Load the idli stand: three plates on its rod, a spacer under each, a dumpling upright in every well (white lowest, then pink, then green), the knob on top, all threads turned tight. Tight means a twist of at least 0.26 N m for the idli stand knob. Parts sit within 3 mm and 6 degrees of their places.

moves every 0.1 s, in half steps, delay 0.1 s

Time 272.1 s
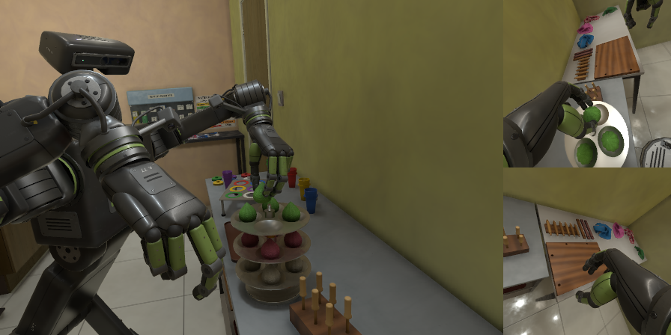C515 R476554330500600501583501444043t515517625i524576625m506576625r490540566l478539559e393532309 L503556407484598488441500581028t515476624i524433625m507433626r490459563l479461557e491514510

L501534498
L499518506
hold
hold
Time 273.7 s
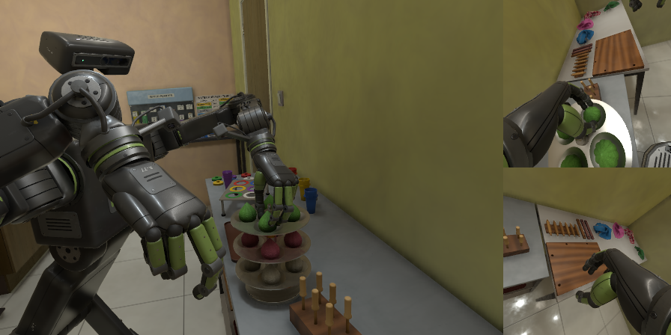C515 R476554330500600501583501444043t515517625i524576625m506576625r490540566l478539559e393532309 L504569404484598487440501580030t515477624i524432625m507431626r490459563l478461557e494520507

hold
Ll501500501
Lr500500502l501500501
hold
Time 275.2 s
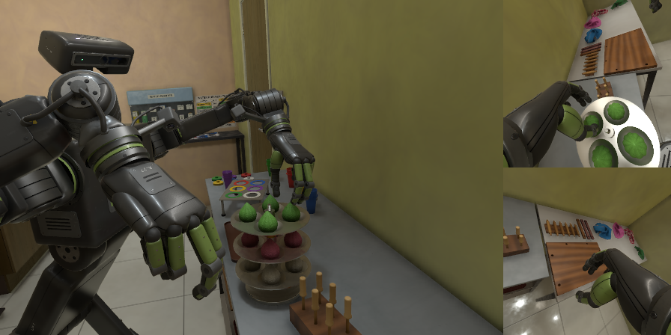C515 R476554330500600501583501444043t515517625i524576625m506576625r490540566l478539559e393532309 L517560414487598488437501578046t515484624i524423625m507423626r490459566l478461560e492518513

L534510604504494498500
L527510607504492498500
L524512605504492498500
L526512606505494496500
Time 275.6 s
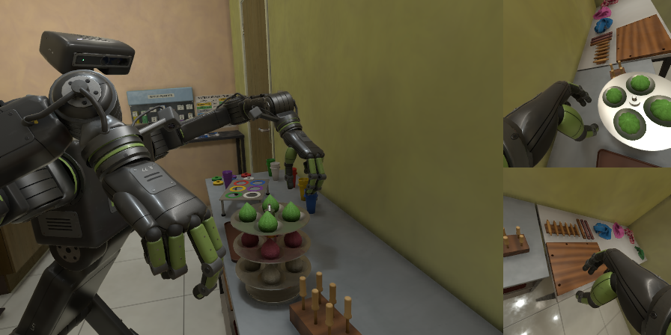C515 R476554331500600501583501444043t515517625i524576625m506576625r490540566l478539559e392532309 L527563435489599490433500574046t515484624i524422625m507422626r490459566l478461560e487522529

L526512606503494495500e462516564
L527512607502492497500e460514560
L526510606504492498500e461518554
L526512606504494498500e464518546
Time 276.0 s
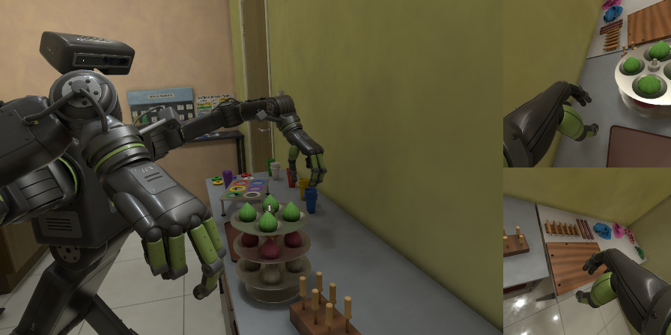C515 R476554330500600501583501444043t515517625i524576625m506576625r490540566l478539559e393532309 L533566458492599492429501571046t515484624i524422625m507422626r490459566l478461560e479526543

L526512606504494498500
L526512606504494498500
L526510606504492498500
L526510606505492496500
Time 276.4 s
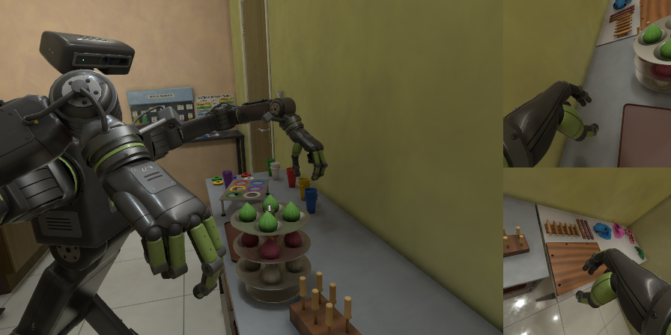C515 R476554331500600501583501444043t515517625i524576625m506576625r490540566l478539559e393532309 L538569481494600494426500567046t515484624i524422625m507422626r490459566l478461560e470531553

L525510603505494496500
L525512603504494498500e473508521
L527512604502492497500e478504517
L526510606502492497500
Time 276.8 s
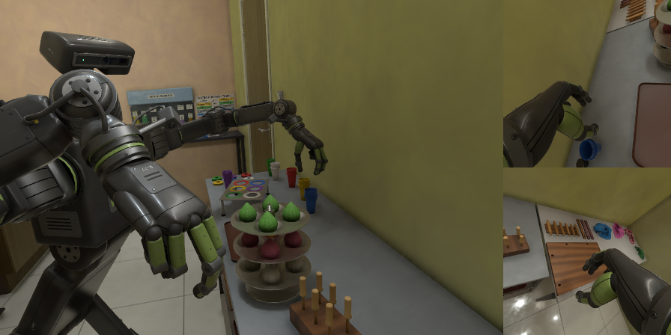C515 R476554331500600501583501444043t515517625i524576625m506576625r490540566l478539559e393532309 L544572503496600497423499563046t515484624i524422625m507422626r490459566l478461560e464534559

L524512605505494496500
L524512605505494496500
L526516601504492498500
L525526596504492498500
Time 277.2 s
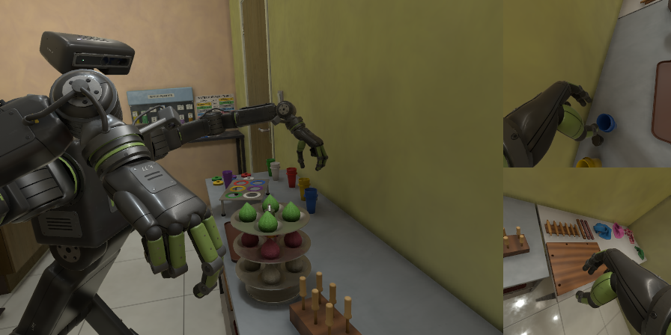C515 R476554331500600501583501444043t515517625i524576625m506576625r490540566l478539559e393532309 L550575526499600499420500559046t515484624i524422625m507422626r490459566l478461560e460536561

L516554572504494498500
L510580544
L503594521501498498500e501520498
L500592504e503518499
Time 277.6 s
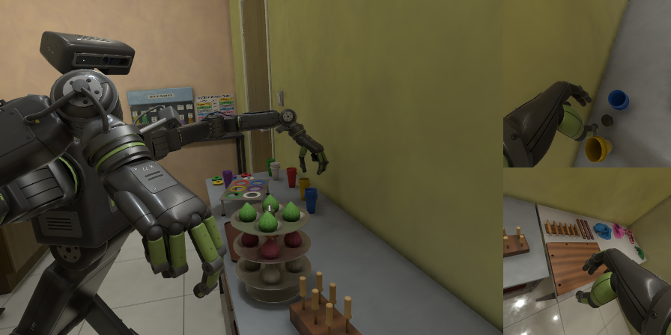C515 R476554331500600501583501444043t515517625i524576625m506576625r490540566l478539559e393532309 L554586542499600500417499556046t515484624i524422625m507422626r490459566l478461560e461539561

L497570498e504514498
L497546498
L498520499
hold
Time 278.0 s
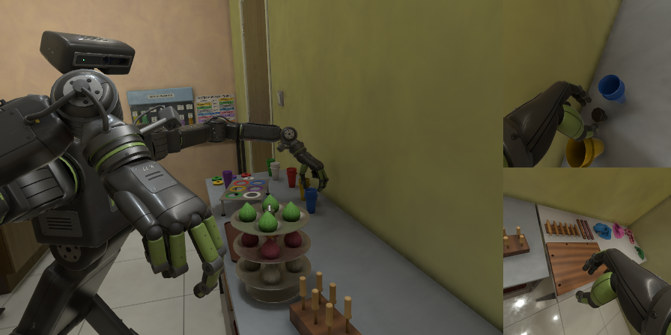C515 R476554331500600501583501444043t515517625i524576625m506576625r490540566l478539559e393532309 L554602543500600500417500556046t515484624i524422625m507422626r490459566l478461560e462542561

hold
hold
hold
L497496498
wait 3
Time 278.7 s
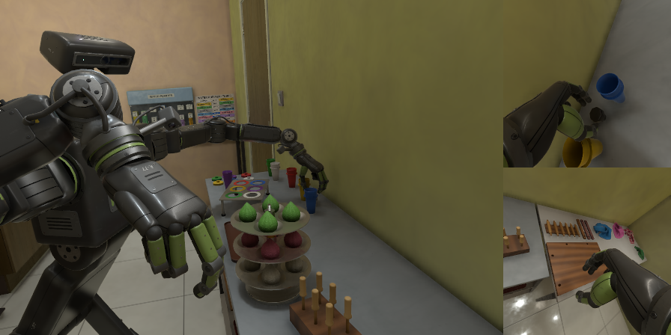C515 R476554331500600501583501444043t515517625i524576625m506576625r490540566l478539559e393532309 L554603543500600500417500556046t515484624i524422625m507422626r490459566l478461560e462542561

L497506498
L498516496501498498500
L498524496
L497528498
L497526498
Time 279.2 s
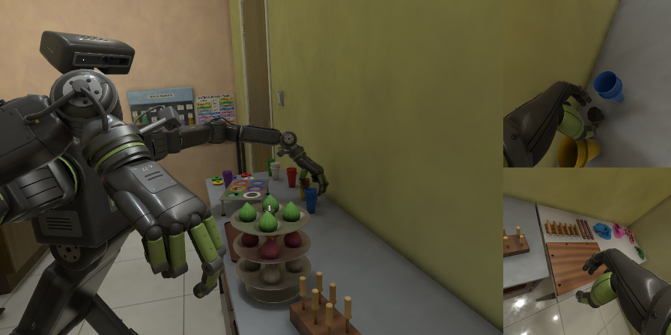C515 R476554331500600501583501444043t515517625i524576625m506576625r490540566l478539559e393532309 L554606542501600501416500555046t515484624i524422625m507422626r490459566l478461560e462543561

L498518499
hold
hold
L497498501
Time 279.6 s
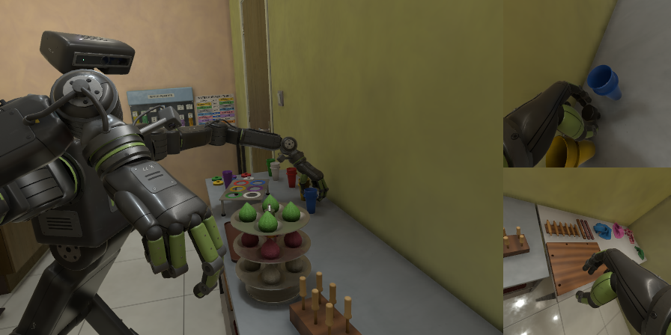C515 R476554331500600501583501444043t515517625i524576625m506576625r490540566l478539559e393532309 L554611542501600501416500555046t515484624i524422625m507422626r490459566l478461560e462545560

Lt500495500i500505500m500506500
hold
Lt500495500i500505500m500506500
Lt500496500i500505500m500506500
Lt500496500i500505500m500506500
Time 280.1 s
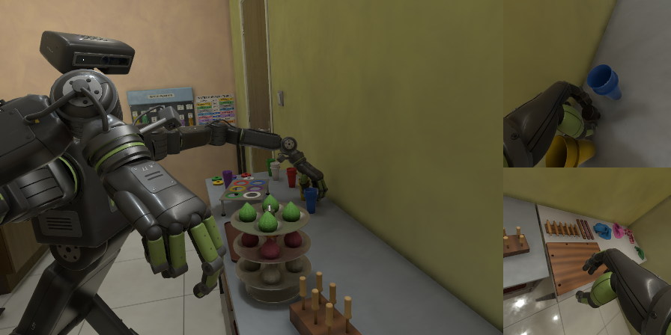C515 R476554331500600501583501444043t515517625i524576625m506576625r490540566l478539559e393532309 L554611542501600501416500555036t515479624i524427625m507428626r490459566l478461560e462545560

Lt500496500i500505500m500506500
Lt500501500i500505500m500500499
Lt500497500i499501500m500503499
Lt501490498i499503499m499506498r500500498l501500498
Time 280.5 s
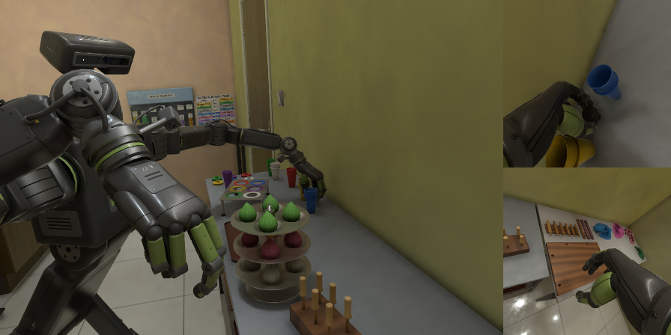C515 R476554331500600501583501444043t515517625i524576625m506576625r490540566l478539559e393532309 L554611542501600501416500555030t515478625i524432626m507432626r490459566l478461560e462545560

Lt501485497i499504499m499507498r500500497
Li499505499l501500497
Li499506498m500507497r500500497
Li499507498r500500497l501500497
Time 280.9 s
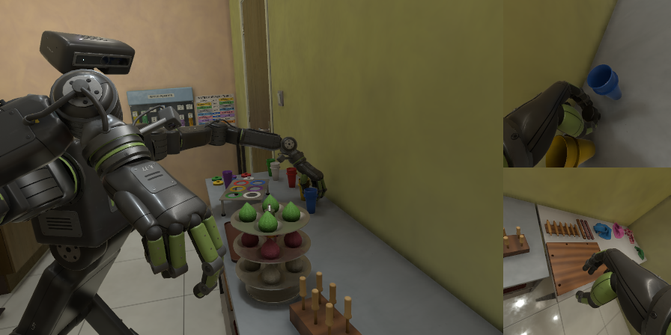C515 R476554331500600501583501444043t515517625i524576625m506576625r490540566l478539559e393532309 L554611542501600501416500555028t515476624i524432626m506433626r490459564l479461558e462545560

hold
Li500506499m500507498r500500497l500500498
L498488499l500500498
L498472499
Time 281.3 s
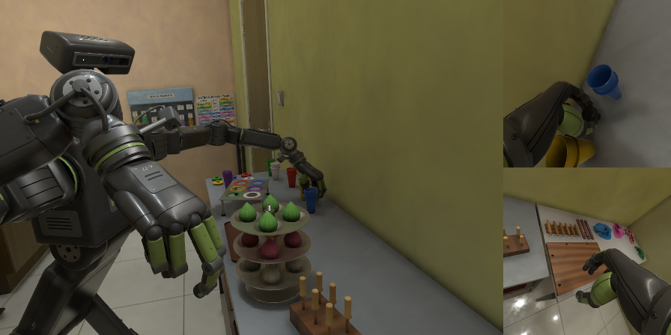C515 R476554331500600501583501444043t515517625i524576625m506576625r490540566l478539559e393532309 L554611542501600501416500555028t515476624i524433625m506434625r490460560l479461555e462545560

L498448499t500487497r500499497l500499498
L498422499
L498402499
L498394499502498501500
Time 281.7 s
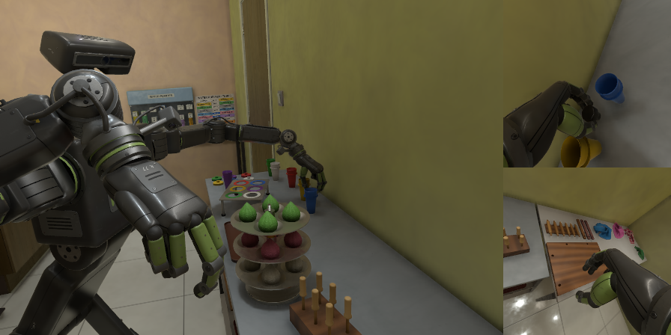C515 R476554331500600501583501444043t515517625i524576625m506576625r490540566l478539559e393532309 L554601542501600501416500555028t515476624i524433625m506433626r490459557l478460552e461542561

L498390499r500499499l500499499e499468497
L498390499
L498390499500498500500
L498392496
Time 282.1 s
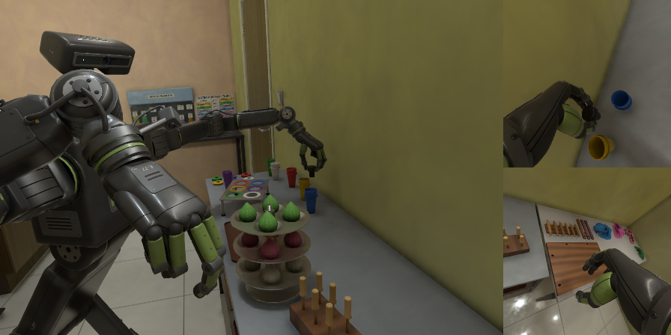C515 R476554331500600501583501444043t515517625i524576625m506576625r490540566l478539559e393532309 L554578542501600502416500554028t515476624i524433625m506433626r490458556l478459551e461536561

L493398481500496500500
L485412455500494500500
L476438428500492500500t501486497m500508497r499499499l500499500
L472468409500490500500t501484496i498507498m500509497e497486501
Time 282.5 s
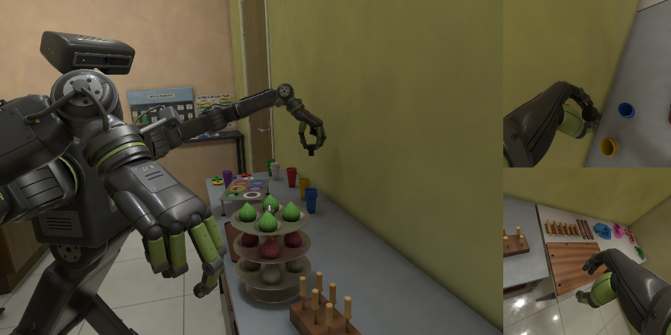C515 R476554331500600501583501444043t515517625i524576625m506576625r490540566l478539559e393532309 L553557538501600501414500551028t515476624i524433625m506433626r490458556l478459551e462531560

L470488398500490500500t502483496i498508498m500510497e494488501
L469496395499490502500t502482496
L469498395499490502500
L471500396498490499500t501482495
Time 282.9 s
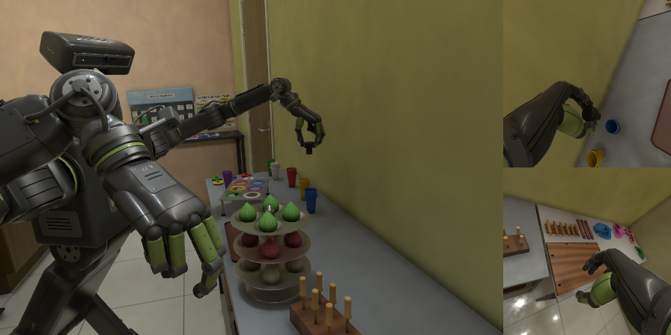C515 R476554331500600501583501444043t515517625i524576625m506576625r490540566l478539559e393532309 L547553517501600502410500544028t515476624i523433625m506434626r489457556l478458551e462529560

L468498397498488499500
L468498397499488502500e529478473
L468496397499490502500e532474468
L470498398498490499500e537474460
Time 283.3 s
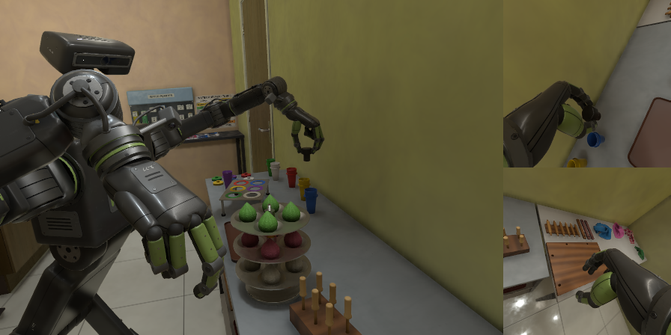C515 R476554331500600501583501444043t515517625i524576625m506576625r490540566l478539559e393532309 L541553495501600501407500537028t515476624i524433625m507433626r489457556l478458551e466526556

L470498398498488499500e539472453
L470498398499488502500e541468446
L468498400499490502500
L468498400500490500500
